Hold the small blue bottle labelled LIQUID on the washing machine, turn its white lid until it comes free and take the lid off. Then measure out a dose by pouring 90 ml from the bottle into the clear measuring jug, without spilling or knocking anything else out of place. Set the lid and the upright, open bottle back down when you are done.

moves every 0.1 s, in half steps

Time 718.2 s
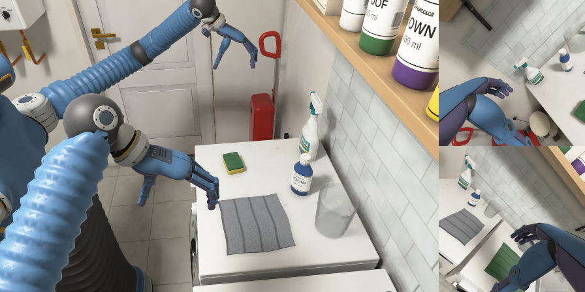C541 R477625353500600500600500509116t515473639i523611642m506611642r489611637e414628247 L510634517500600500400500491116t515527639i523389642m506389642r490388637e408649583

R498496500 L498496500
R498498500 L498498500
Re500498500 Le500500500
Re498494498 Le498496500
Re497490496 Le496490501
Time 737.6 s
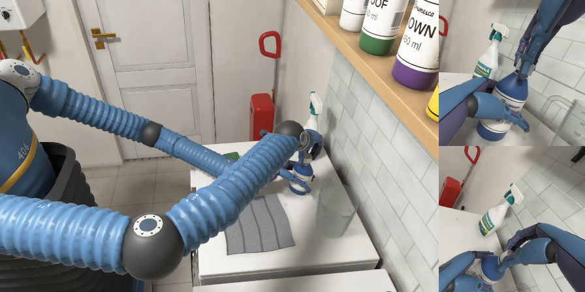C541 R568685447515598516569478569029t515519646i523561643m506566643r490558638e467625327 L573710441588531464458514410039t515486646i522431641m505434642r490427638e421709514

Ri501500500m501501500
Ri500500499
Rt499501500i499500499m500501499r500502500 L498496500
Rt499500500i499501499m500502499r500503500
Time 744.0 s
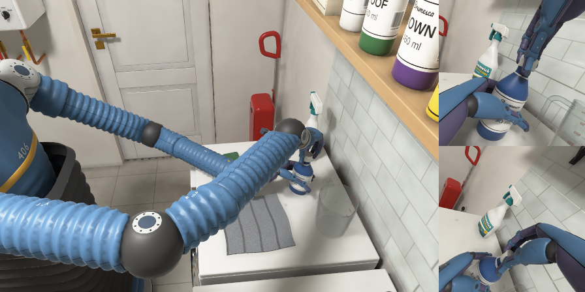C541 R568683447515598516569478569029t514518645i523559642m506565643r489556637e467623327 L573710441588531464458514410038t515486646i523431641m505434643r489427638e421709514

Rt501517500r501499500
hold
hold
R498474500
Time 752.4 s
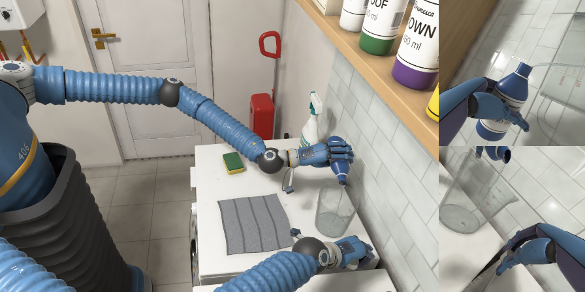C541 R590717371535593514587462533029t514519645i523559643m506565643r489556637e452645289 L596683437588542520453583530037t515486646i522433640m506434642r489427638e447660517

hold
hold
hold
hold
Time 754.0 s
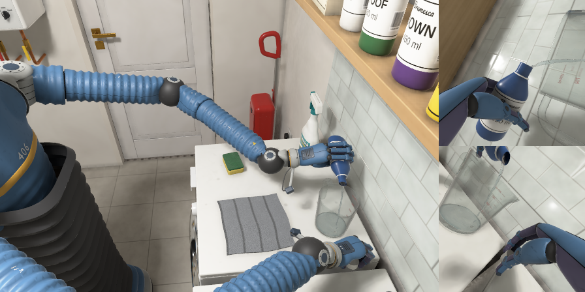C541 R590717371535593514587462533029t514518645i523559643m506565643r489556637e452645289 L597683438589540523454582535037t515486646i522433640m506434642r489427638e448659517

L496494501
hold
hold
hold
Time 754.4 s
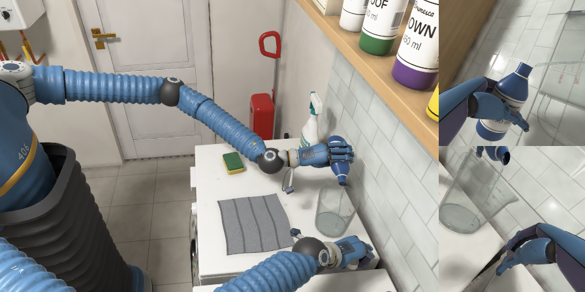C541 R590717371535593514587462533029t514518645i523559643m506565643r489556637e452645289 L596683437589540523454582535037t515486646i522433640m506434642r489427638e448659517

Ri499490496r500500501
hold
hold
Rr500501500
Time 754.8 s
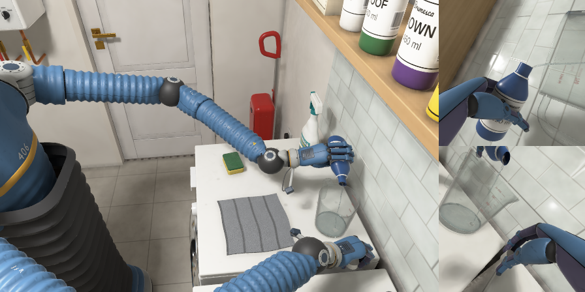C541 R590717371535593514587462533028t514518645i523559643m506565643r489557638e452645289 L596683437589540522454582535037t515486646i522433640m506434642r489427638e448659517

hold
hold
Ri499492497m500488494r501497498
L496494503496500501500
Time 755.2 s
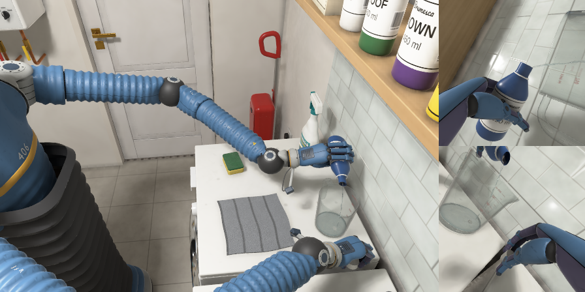C541 R590717371535593514587462533029t514519645i523559643m506565643r490557637e452645289 L596683437589540522454582535037t515486646i522433640m506434642r489427638e448659517

L496494503490500502500
L496494503482500503500e500508490
L496494503473500505500
L496492501467500506500
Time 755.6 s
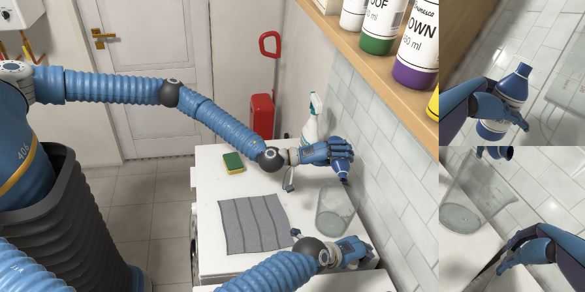C541 R590717371535593514586462533029t514519645i523559643m506565643r490557637e452644289 L596683437587546516452585522037t515486646i522433640m506434642r489427638e447661517

L496492499467500506500e500518488
Rt501516500i498491497m500487494 L496488499472500503500e500514488
L496486501480500502500e504510487
L496490501486500503500e502508489
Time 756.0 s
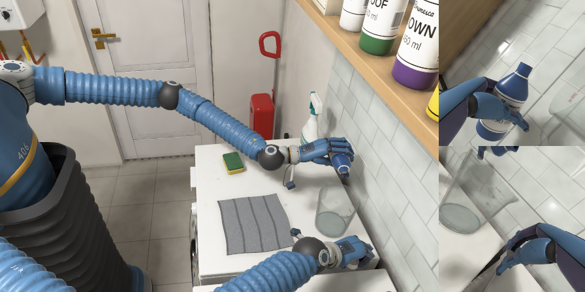C541 R590717371535593514586462533029t515519645i523559643m506565643r490557637e452644289 L596682436586550507449586506037t515486646i522433640m506434642r489427638e446663517

Rt501516500r500499500 Le502506489
L496492501498500500500
L496492501
hold
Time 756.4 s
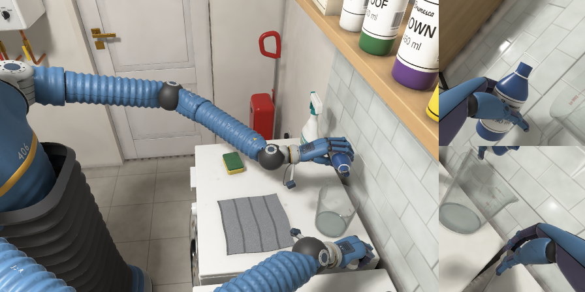C541 R590717371535593514587462533029t515519646i523559643m506565643r490557638e452644289 L596682436586551506449586504037t515486646i522433640m506434642r489427638e446664517

hold
hold
hold
hold
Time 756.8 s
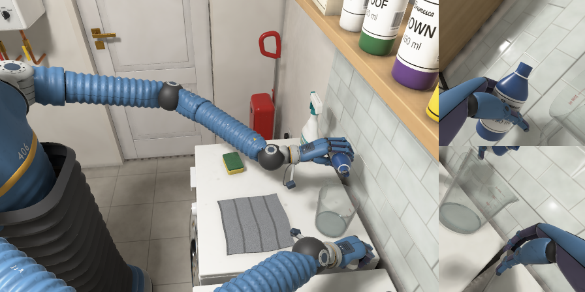C541 R590717371535593514587462533029t515519646i523559643m506565643r490557638e452645289 L596682436586551506449586504037t515486646i522433640m506434642r489427638e446664517

hold
L496492503490500502500
L497492505480500504500
L498496509471500506500e497516493
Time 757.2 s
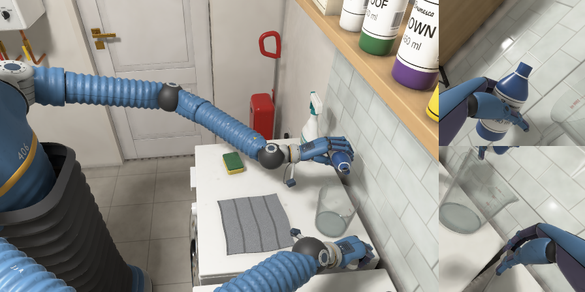C541 R590717371535593514587462533029t515519646i523559643m506565643r490557638e452645289 L596682436585553501447585496037t515486646i522433640m506434642r489427638e446665517

L499500515464500505500e497520493
L500504520462500505500e493524495
L501510526463500507500e491528498
L500514531463500507500e490530500
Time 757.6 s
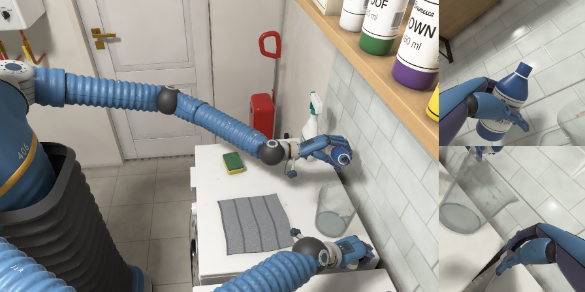C541 R590717371535593514587462533029t515519646i523559643m506565643r490557638e452644289 L597685440582555486443578473037t515486646i522433640m506434642r489427638e443670519

R494496503 L498516531462500505500e488532500
R489494508500506502500 L486516531462496503500e484536503
R482492514499512506500 L474516534464494503500e478542510
R471492520498520511500 L460518534464492503500e470550516
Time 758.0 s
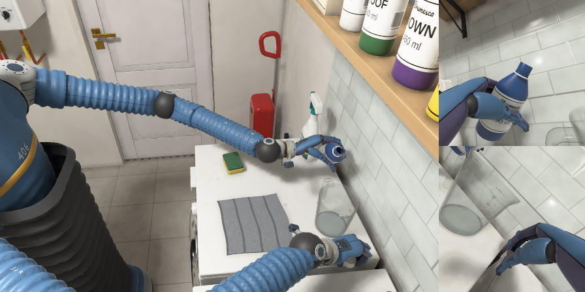C541 R588717372533594512590465528029t515519646i523559643m506565643r490557638e452645289 L594690446581552473442565451037t515486646i522433640m506434642r489427638e439677522

R466490527499528515500 L451518532464488501500e467552517
R463488530499532516500t501517500i498489496m500486493r500499500 L449516520464486501500e469552508
R463490530499532516500t501521499i498487495m500485493 L453518509465488501500e473550497
R463490528499534515500t501525499i498486494m500484492 L460516495465488501500e477550484
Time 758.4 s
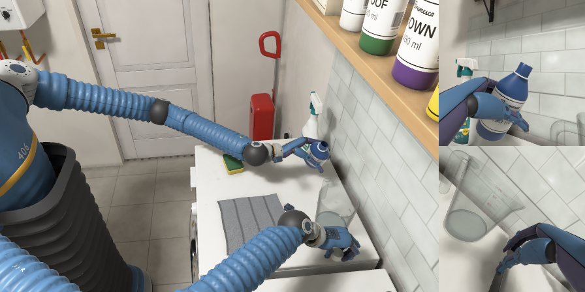C541 R580716377524597505597476506028t515519645i523559643m506565643r490557638e453646291 L584694449584544467447549431037t514486646i522433640m506434642r489426638e431689526

R463488530499534515500t501527499i498485494 L465514486465488501500e481548473
R463490528497532517500m500483492 L464516481463488499500e482548469
R463490530497532517500 L464516481463488499500e482546469
R463492528499532516500 L464518482465488501500e479546467
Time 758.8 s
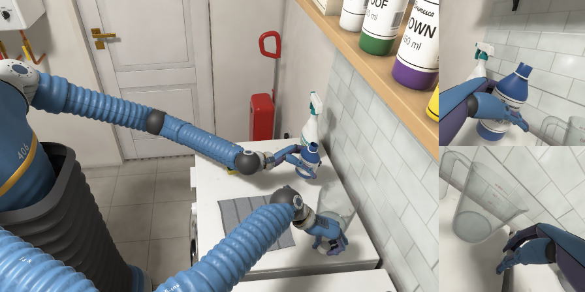C541 R572715383513599500598487482027t515520646i523559643m507565643r490557638e456645297 L577698445587534464454528416037t514486646i522432640m506434642r489426638e426699522

R466498525499530515500 L466522482465490501500e479546465
R474516521498522513500 L474536483473492499500e481540465
R482534514498514509500 L486552489482494499500e485534466
R491536506 L494548491e493524473
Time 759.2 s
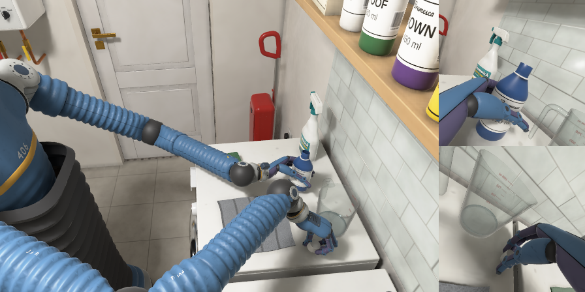C541 R567720386505600498595494468027t515520646i523559643m507565643r490557638e458646303 L573707442589528463458512410037t514485646i522432640m506434642r489426638e421708516

R496526503 L497530496498498500500e499512484
R498512502500500500500 L498512500
hold
hold
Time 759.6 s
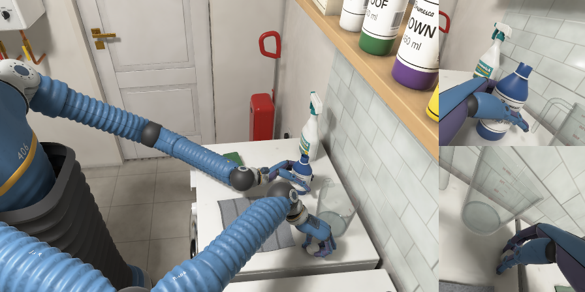C541 R567722386505600499595495468027t514520646i523559643m507565643r490557638e458648304 L573710441589527463459512409037t514485646i522432640m506434642r489426638e420710515

Lt504467498r501506498
Rt501519499i498489496m499487494r500499500 L498498500t503475500i499512498m500508497r500504499
Rt500506500i499496499m500495498 Lt501492500i500504499m500503499r500502500
Rt500499500i500501500m501500500r500501500 Lt499500500i499500500m500499500r499500500
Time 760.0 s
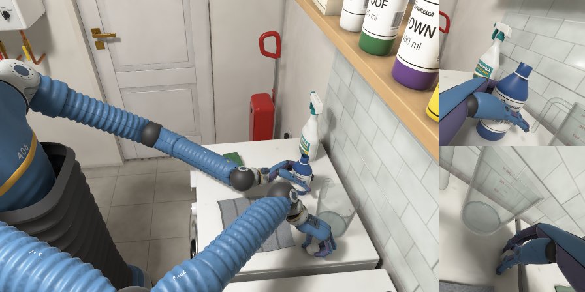C541 R567722386505600498595495468029t514519646i523560643m506566643r489558638e458648304 L573710441589528463459512410039t514487646i522432640m506434643r489426638e421710515

Rm501500500 Lt499501500i500499500r500499500
Rt500499500i500500499m500500499r500501500 Lm500499500
Rt500499500i500500499m500500499r500501500 Lt500499500i500499500r500499500
Rt500496500i500502499m500502499r500503500 Lt500501500i500498500m500497500r500497500
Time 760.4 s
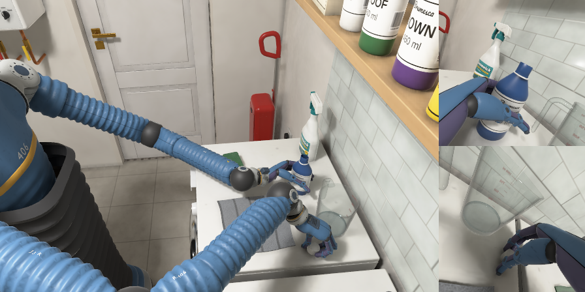C541 R567722386505600499595495468032t514519646i524563643m507569643r489560638e459648304 L573710441589528463459512410043t514489646i522430641m506432643r489424638e421710515

Rt500490499i499507499m499505499r500508499 Lt500507498i500492500m500491499r500494500
Rt501486498i499512499m499506498r500511499 Lt501514497i501486501m500484499r500492500
Rt501485497m499504499r500511499 Lt501514496i501485501m500486499r501492499
Rt501489497i500504500m500501500 Lt501507498i501493501m500493500r501496499
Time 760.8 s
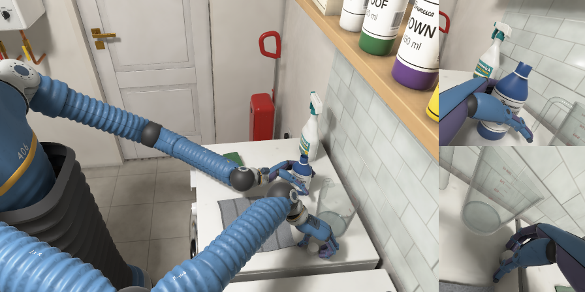C541 R567723386505600498595495468055t515505644i523574642m506574642r489572637e458648304 L573710441589528463459512410073t515503642i523414642m506415642r489415637e421710515

R496498501t500493498i500499501m500499501r500503500 Li500500501
Lt500499500
Ri500499500m500499500 Li500501500
Rt500498499
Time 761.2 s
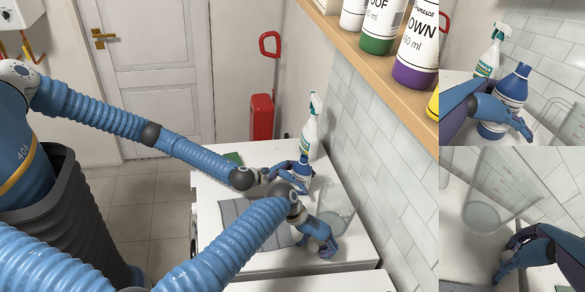C541 R567723386505600498595495468056t515503643i523573642m506573642r489574637e458648304 L573710441589528463459512410071t515502642i523415642m506415642r490414637e421710515

Rt500499499
Rt500500499
hold
Rt499500499
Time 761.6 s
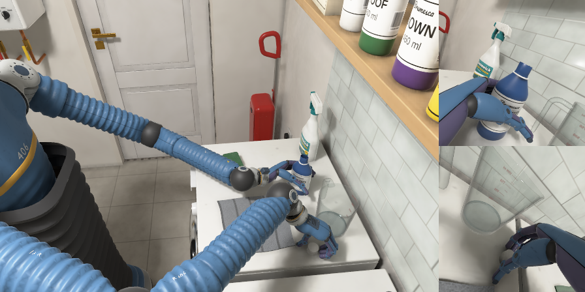C541 R567723386505600498595495468054t515504643i523573642m506573642r489574637e458648304 L573710441589528463459512410071t515502642i523415642m506415642r490414637e421710515

hold
Rt499500499
hold
hold
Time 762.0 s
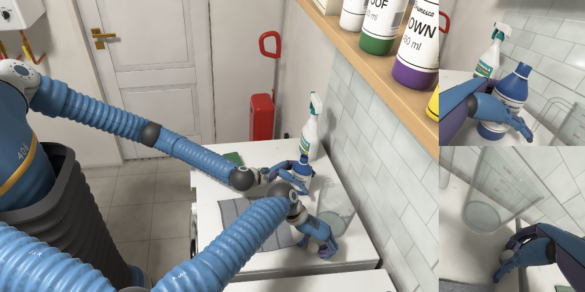C541 R567723386505600499595495468052t515506644i523573642m506573642r489574637e458648304 L573710441589528463459512410071t515502642i523415642m506415642r490414637e421710515

hold
R498494500t500495499i500503500m500503500r500503500 L496496503t500502500i500498500m500498500r500499500
R498476500t500494498i500504500m500504500r500504500 L486490513t500505499i500495500m500495500r500495500
R496454499t500493498 L472484526t500508500i500492500m500492500r500492500
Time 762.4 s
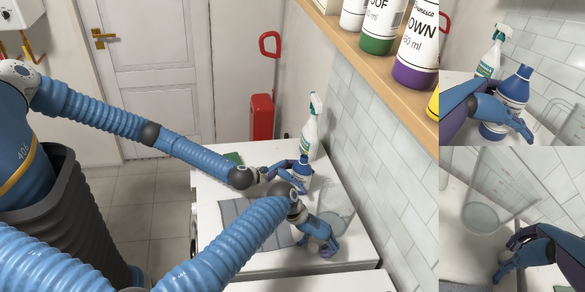C541 R567720386505600498595495468058t515504643i523576642m506576642r489577637e458648303 L572710443589528463459512410079t515505642i523412642m506411642r490411637e420710516

R489428488t500498500 L457476539t500506502i500493500m500493500r500492500
R478412472t499500500 L446470547t500505501r500496500e470500557
R466414452t500502500 L439460554502500502500e468494567
R459422435t500503500 L436450557505500503500e467488572
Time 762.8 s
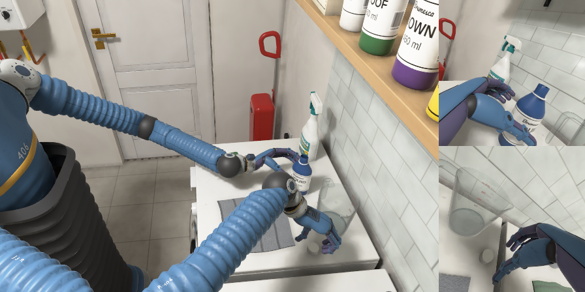C541 R562704378506600498595494468058t515504643i523577642m506577642r489578637e455640294 L560703453589529464459512410090t515512643i523406642m506406642r490405637e413710528

R456436431 L437440555505500507500t500501500e473480570
R460444439 L442432550508502511500e480470567
R469460455 L451432544510502510500e489466557
R480470469 L461438538508500509500e495466546
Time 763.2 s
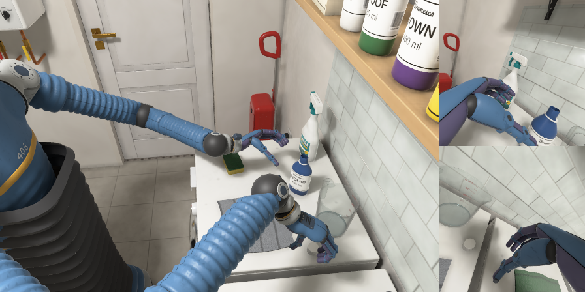C541 R555694366506600498595494468056t515506644i523577642m506577642r489578637e448635281 L549690463586537466458515411091t515512643i523406642m506406642r490405637e408705543

R489482486 L471452528506500509500
L479466518505500507500
L488480511
hold
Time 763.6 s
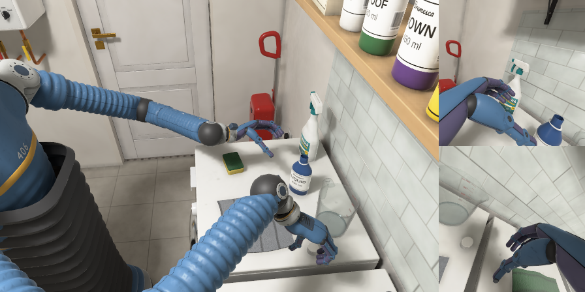C541 R554693365505600498595495468056t515506644i523577642m506577642r489578637e447634279 L545685466585541467457516411091t515512643i523406642m506406642r490405637e408700548

hold
hold
R498496500
L498498500
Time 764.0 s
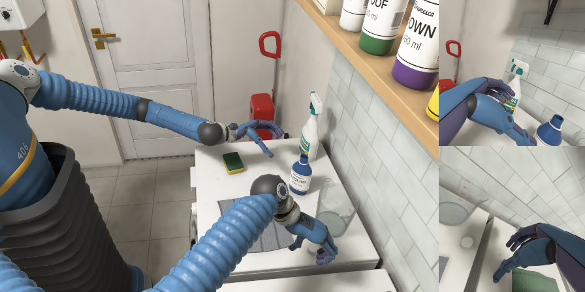C541 R554693365505600498595495468056t515506644i523577642m506577642r489578637e447634279 L545685466585541467457516411091t515512643i523406642m506406642r490405637e408700548

hold
R500496500
hold
R498496500
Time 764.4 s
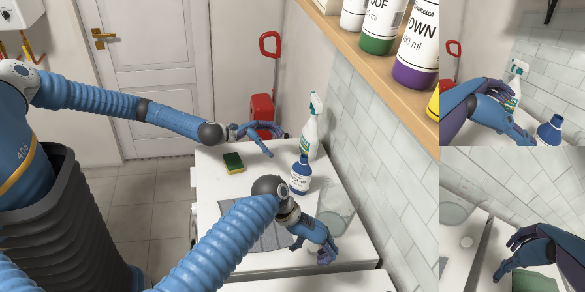C541 R554693365505600498595495468056t515506644i523577642m506577642r489578637e447634279 L545685466585541467457516411091t515512643i523406642m506406642r490405637e408701548

hold
hold
hold
hold
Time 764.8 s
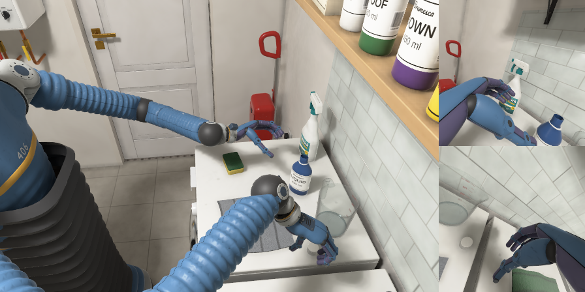C541 R554693365505600498595495468056t515506644i523577642m506577642r489578637e447634279 L545685466585541467457516411091t515512643i523406642m506406642r490405637e408701548

hold
hold
hold
hold
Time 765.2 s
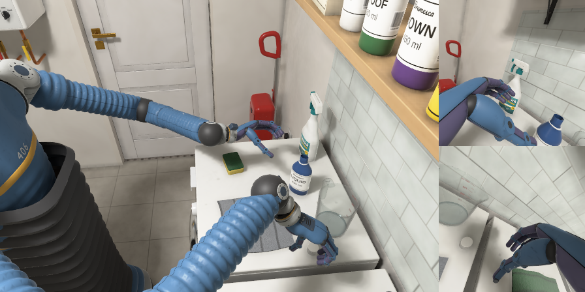C541 R554693365505600498595495468056t515506644i523577642m506577642r489578637e447634279 L545685466585541467457516411091t515512643i523406642m506406642r490405637e408701548

hold
hold
hold
hold
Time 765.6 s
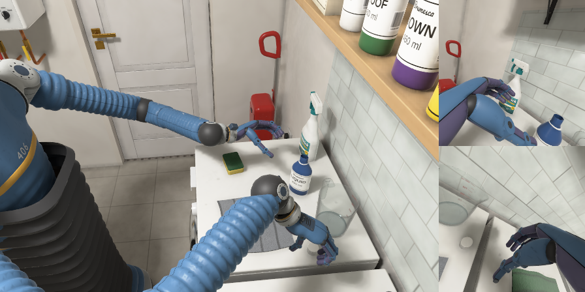C541 R554693365505600498595495468056t515506644i523577642m506577642r489578637e447634279 L545685466585541467457516411091t515512643i523406642m506406642r490405637e408701548

done
